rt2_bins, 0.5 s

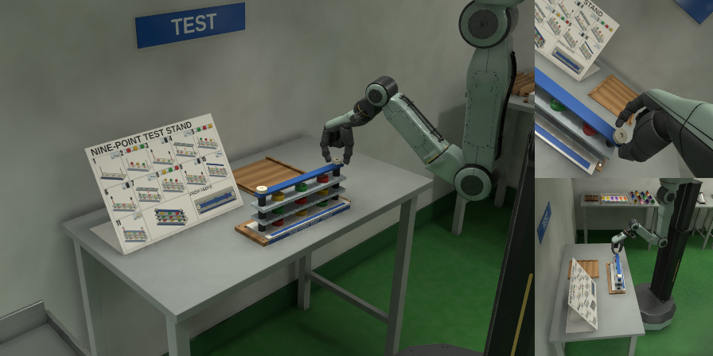R 447 -71 159, 0 1 -100, 91 -41 0, 14, tips 6 34 150, 34 79 150, 8 54 84, -13 51 75. Base. Camera 25 1521 863, 34 -84 -43, -93 -38 0

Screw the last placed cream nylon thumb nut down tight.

0 128 128 128 128 128 128 254 138 136 128 123 118 126 128 128 128 128 128 128 128 128 128
